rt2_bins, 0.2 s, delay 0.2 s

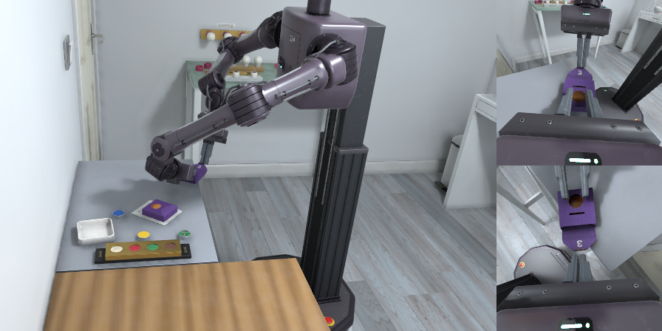R 361 -95 18, 25 35 -90, 80 -59 -1, 3. L 438 4 33, -52 -72 -46, -81 59 0, 24. Base. Camera 708 1441 778, -28 -85 -44, -96 27 8

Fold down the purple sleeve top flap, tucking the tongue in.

0 128 128 127 128 128 128 240 128 128 128 128 128 128 199 128 128 128
